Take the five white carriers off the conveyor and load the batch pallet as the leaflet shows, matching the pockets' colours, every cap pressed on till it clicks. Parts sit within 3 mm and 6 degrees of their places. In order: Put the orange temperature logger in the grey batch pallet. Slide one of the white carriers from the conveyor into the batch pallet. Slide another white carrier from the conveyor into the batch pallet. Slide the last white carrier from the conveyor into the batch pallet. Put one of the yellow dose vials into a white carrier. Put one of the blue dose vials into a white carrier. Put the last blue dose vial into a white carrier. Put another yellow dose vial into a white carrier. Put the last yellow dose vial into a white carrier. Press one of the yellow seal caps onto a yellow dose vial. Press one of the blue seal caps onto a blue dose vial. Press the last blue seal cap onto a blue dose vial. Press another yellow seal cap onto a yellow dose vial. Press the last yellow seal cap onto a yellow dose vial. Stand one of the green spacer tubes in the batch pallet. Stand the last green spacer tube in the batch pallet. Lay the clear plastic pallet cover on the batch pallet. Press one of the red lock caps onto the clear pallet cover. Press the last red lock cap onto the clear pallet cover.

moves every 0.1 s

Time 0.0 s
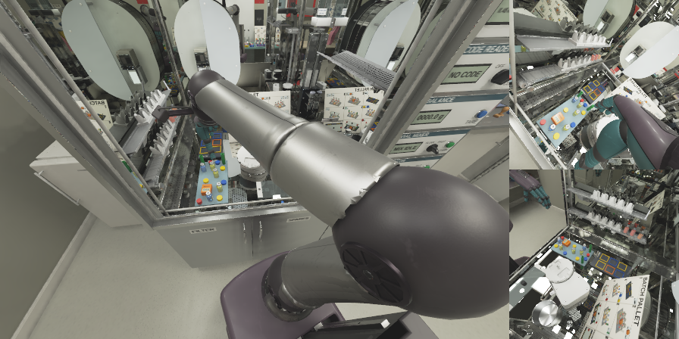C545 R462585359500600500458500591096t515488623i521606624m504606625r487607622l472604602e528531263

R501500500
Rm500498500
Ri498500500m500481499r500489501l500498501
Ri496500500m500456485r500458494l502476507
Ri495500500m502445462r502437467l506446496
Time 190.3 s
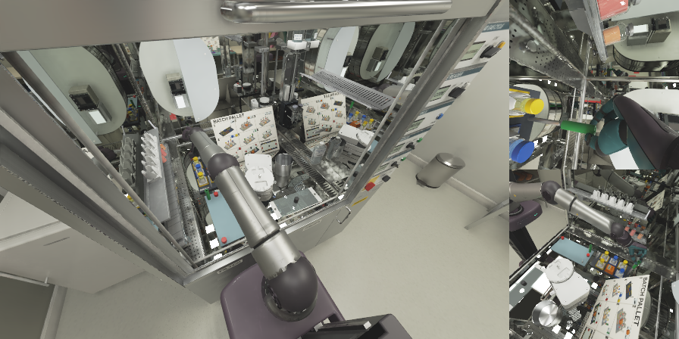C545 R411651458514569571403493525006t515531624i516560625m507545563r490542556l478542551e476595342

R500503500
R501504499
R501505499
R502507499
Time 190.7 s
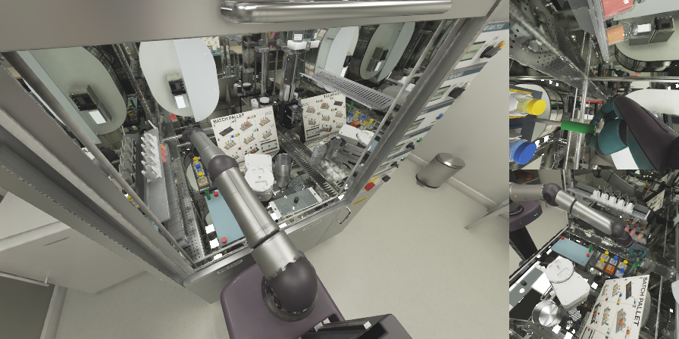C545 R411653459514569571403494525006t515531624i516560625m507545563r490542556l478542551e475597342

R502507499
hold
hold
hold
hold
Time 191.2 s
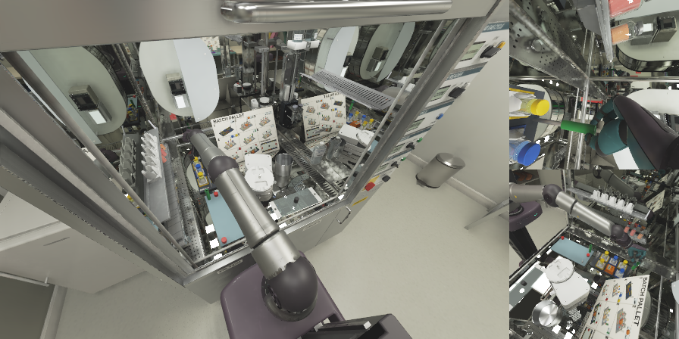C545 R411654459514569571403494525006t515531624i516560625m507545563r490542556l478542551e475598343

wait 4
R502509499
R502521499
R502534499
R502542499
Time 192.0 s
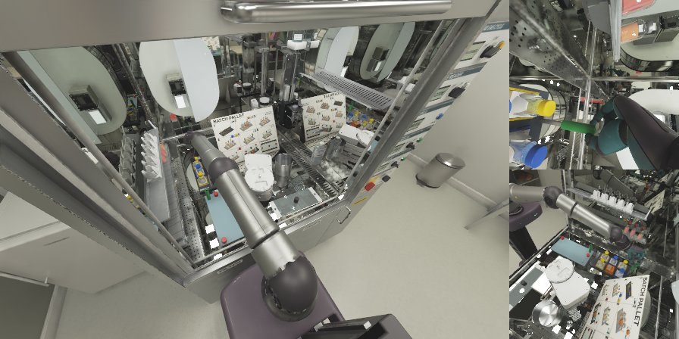C545 R411659459514569571403494525006t515531624i516560625m507545563r490542556l478542551e475601343

R502542498
R502538498
R502528499
R502520499
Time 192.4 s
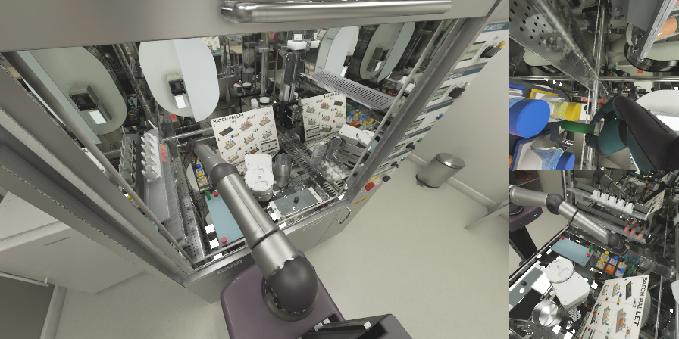C545 R411671458514569571403494525006t515531624i516560625m507545563r490542556l478542551e475609345

R502512499
R502506499
hold
hold
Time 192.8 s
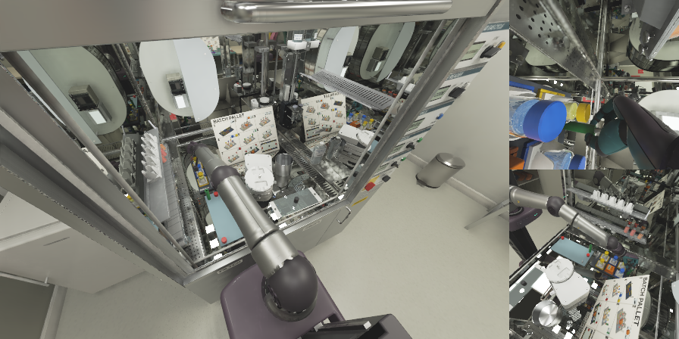C545 R411675458514569571403494525006t515531624i516560625m507545563r490542556l478542551e475611345

hold
Rt501508498i501494499r500501500
R502498499t500503500i500498500
Rt500499500i500501500r500499500
R501497499t500497500i500503499r500499500
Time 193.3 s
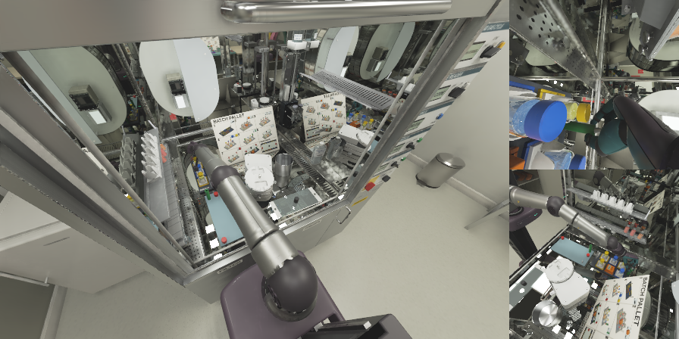C545 R411675458514569571403494525008t515530624i516561625m507545563r490542556l478542551e475611345

R502492498t500495500i500505500
R504485494t500489500i500512500m500499505r500499504l500498504
R509480482499499500500t500492500m500499504l500499503
R513478469i500506500m500498507r500499507l501498506
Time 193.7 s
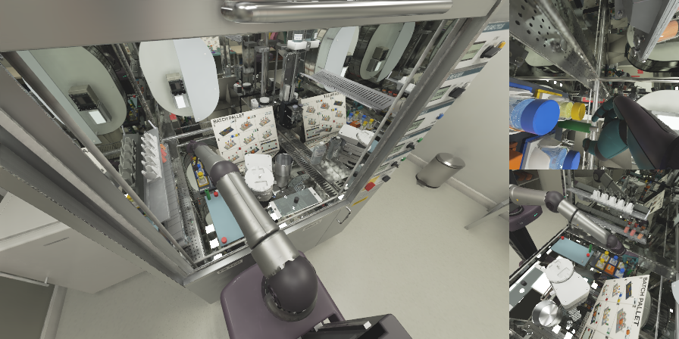C545 R412671456514569571403494525022t515521624i516572625m507544567r490541560l478541554e475605344

R518480455498497499500m499499507
R522484442497496499500r500500504l500500503
R524488433497495499500m500501504r500500502l500500502
R525490428496495499500r500500502l500500502
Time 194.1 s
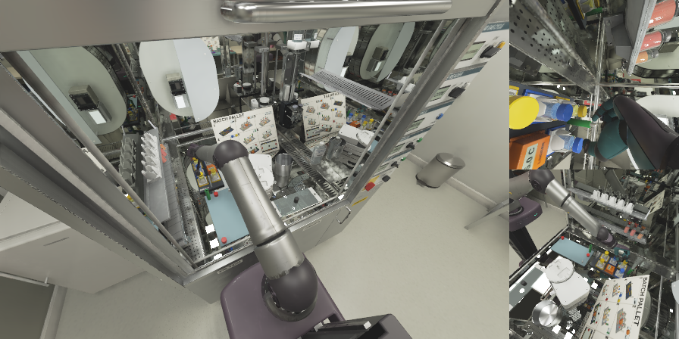C545 R418667442512570570403495522023t515520624i516573625m506543573r490540564l478540558e483582341

R526491426496495498500m500500501e535445483
R527492426496495498500e534451482
R528493427496495498500r500500501
R528493427496495499500
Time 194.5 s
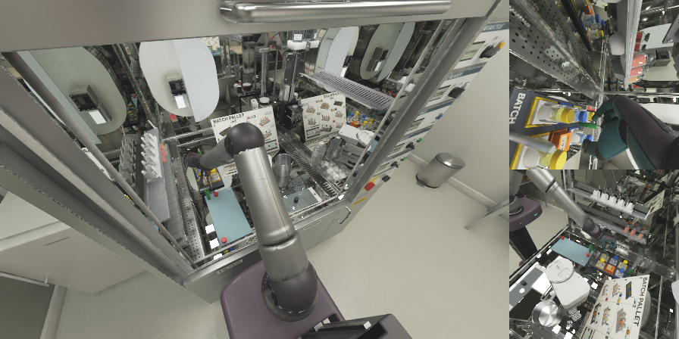C545 R425665419510573568401497517023t515520624i516573625m506543574r490540566l478539559e494565336

R527494428496495499500
R527494428496495499500
R527498430496496499500
R526504433496496499500
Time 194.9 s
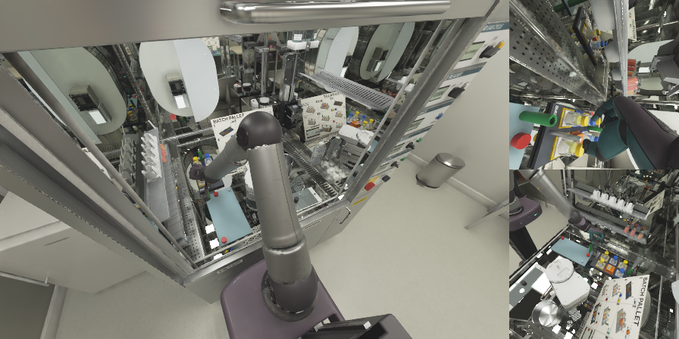C545 R434663394506575566401499511023t515520624i516573625m506543574r490540566l478540559e503554329

R522511445497497499500
R515517463498498499500
R509516480
R504511491
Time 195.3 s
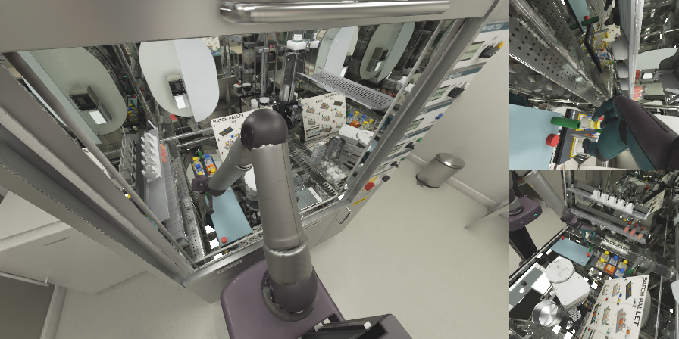C545 R438668382505576564400500509023t515520624i516573625m506543574r490540566l478540559e505551326

R502505496
hold
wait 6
R500500500
hold
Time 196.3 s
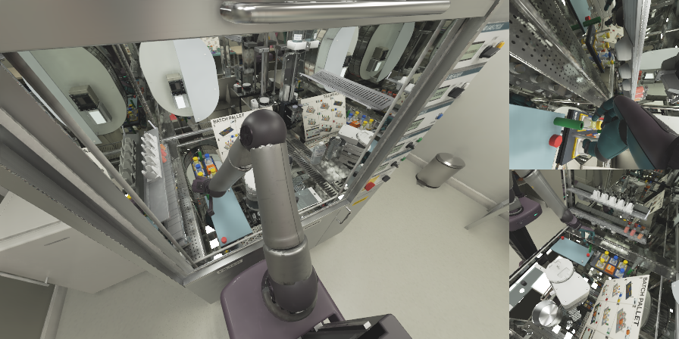C545 R438669382506577564400500509023t515520624i516573625m506543574r490540566l478540559e505552327

hold
R501499500
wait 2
R500508500t500505500i500496500e501508508
R498516499e498514514
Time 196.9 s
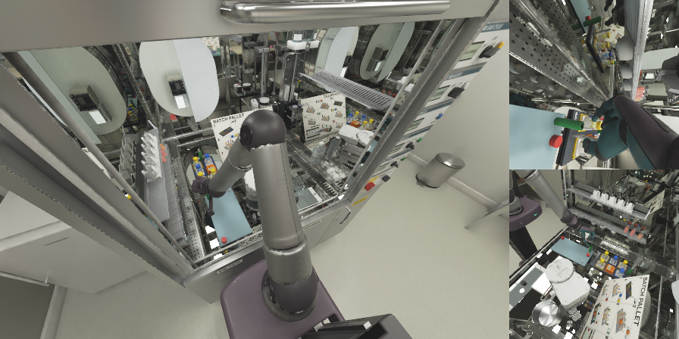C545 R438670382506577564400500509020t515523624i516571625m506543574r490540566l478540559e504552328

R498522499i500496500e496517517
R499520499t500504500i500496500e495516515
R500515499i499496500e496512511
R501509499t500504500i500496500e497507507
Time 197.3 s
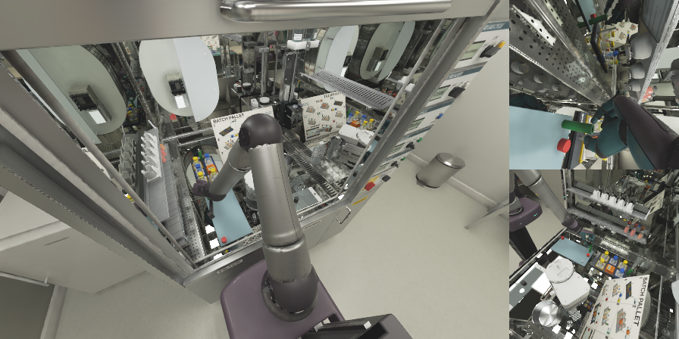C545 R437676382506577564400500509013t515527624i515566625m506543574r490540566l478540559e503557332

Rt500504500i500495500
Rt500504500i500495500
Rt500504500i500495500
Rt499504500i500495500
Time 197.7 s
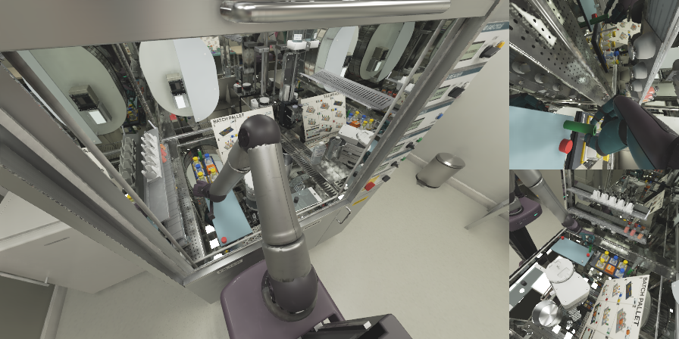C545 R437677382506577564400500509007t515531624i515562626m506543574r490540566l478540559e503558333

Rt500502499i501496499
Rt500506498i501492497m500500498r500500498l501500498
R501498500t501509497i501490496m500500497r500500497
R501493500t501510497m500500497l501500497
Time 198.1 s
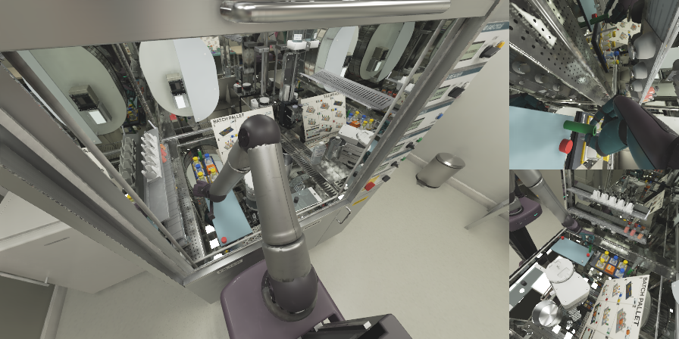C545 R437677382506577564400500509006t515531624i516560625m506544572r490540564l479540557e503558333

R502483500t501511497m500500497r500500497
R502467502m500500497r500500497l500500498
R502453506500501500500t501510498m500500497r500500497l500500498
R502446519500505500500m500500497r500500497l500500498
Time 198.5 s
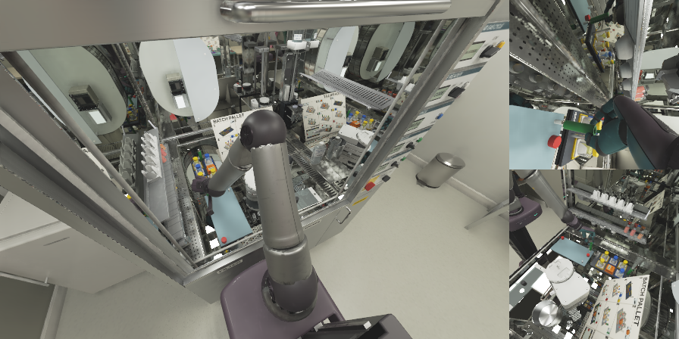C545 R438667383506576564400500509005t515532624i516561625m506544568r490540561l479540555e505552328

R501446533500508500500
R499452545500511500500i502490497m500500497r500501497l500501498
R498461550500512500500
R498474541500511500500m500500497l500501498
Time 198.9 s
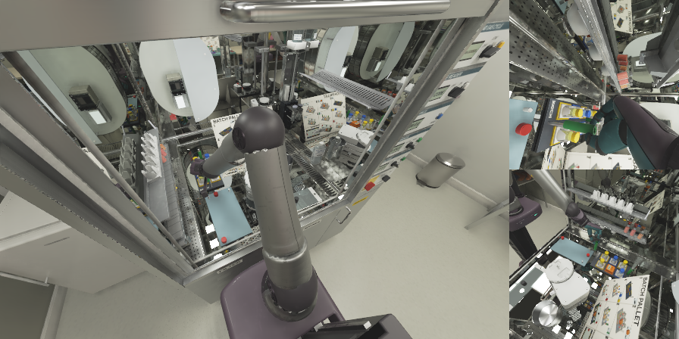C545 R438653396513577563402500520005t516532624i516561625m506544565r491541558l479541552e502546318

R498485528i501490497r499501498
R500493515500504500500
R501497507m500501498r499501499l500501499
hold
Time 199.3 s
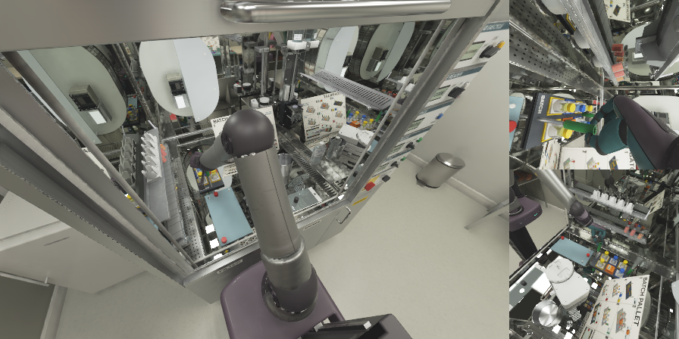C545 R437650402516577562403501525006t516532624i515561625m506544563r490542556l478541551e497547316

hold
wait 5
R501500500
R500501500499500499500
R500504500
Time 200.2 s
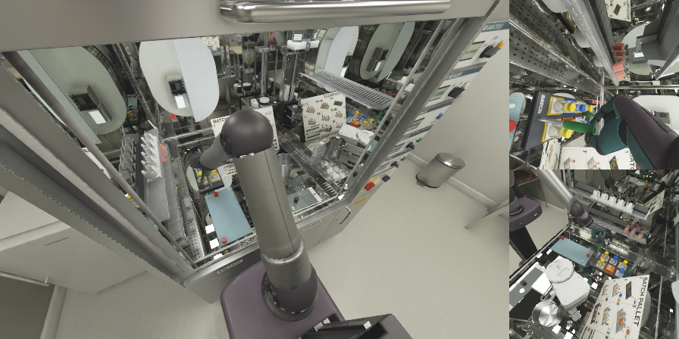C545 R437651402517577562403501525006t516532624i515561625m506545562r490542556l478542551e496547317

R500506500
R501508499
R501508500
R501506499
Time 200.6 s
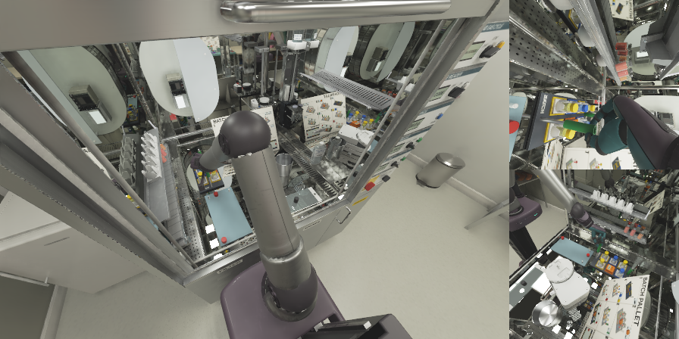C545 R437653402517577561403502525006t516532624i515561625m506545562r490542556l478542551e495548318

R501503499
hold
hold
hold
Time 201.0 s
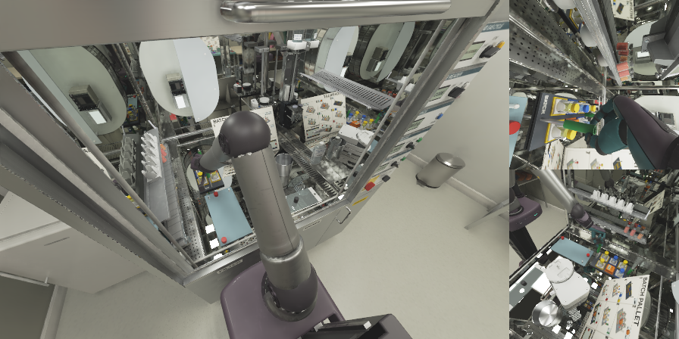C545 R437654402517577561403502525006t516532624i515561625m506545562r490542556l478542551e495548318

R501510500
R501522500
R501535500
R502542500e498524529
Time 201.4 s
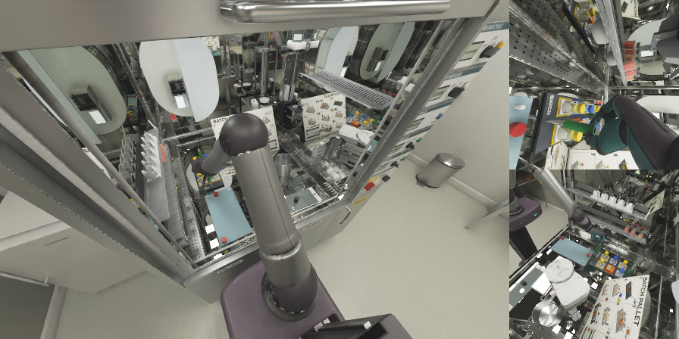C545 R437661402517577561403502525006t516532624i515561625m506545562r490542556l478542551e495551322

R502542499e498525528
R501538499e498524526
R501529500e498519520
R501520500e499514514
